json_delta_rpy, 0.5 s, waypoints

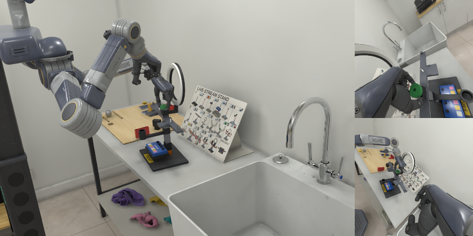R 348 -332 492, -7 16 -98, 91 42 0, 23, tips 16 20 107, 17 74 107, 6 43 74, -10 40 66, -22 39 59. L 581 -15 270, -1 0 -100, -27 96 0, 25, tips 16 -20 125, 15 -75 126, 7 -44 67, -10 -40 60, -21 -40 53. Base. Camera -167 -1476 828, 46 82 -36, 86 -51 -8

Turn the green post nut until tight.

{"right": {"position": {"x": -0.7, "y": 0.0, "z": 0.3}, "rotation": {"roll": -0.1, "pitch": 0.0, "yaw": 0.0}, "thumb": {"thumb_x": 0.2, "thumb_y": 0.4, "thumb_z": 0.1}, "index": {"index_x": 0.0, "index_y": 0.1, "index_z": 0.1}, "middle": {"middle_x": 0.0, "middle_y": 0.3, "middle_z": -0.2}, "ring": {"ring_x": 0.0, "ring_y": 0.1, "ring_z": -0.3}, "little": {"little_x": 0.2, "little_y": 0.1, "little_z": -0.4}}, "left": {"position": {"x": -0.7, "y": -0.2, "z": 0.9}, "rotation": {"roll": 0.1, "pitch": -0.2, "yaw": 60.2}, "grip": 0.30, "thumb": {"thumb_x": -0.8, "thumb_y": 3.3, "thumb_z": 0.0}, "index": {"index_x": 0.0, "index_y": -1.6, "index_z": 0.0}, "middle": {"middle_x": 0.0, "middle_y": 0.1, "middle_z": 6.7}, "ring": {"ring_x": 0.1, "ring_y": 0.5, "ring_z": 4.1}, "little": {"little_x": 0.3, "little_y": 1.2, "little_z": 4.6}}, "base": {"forward": 0.1, "left": 0.2, "turn_left": 0.0}}
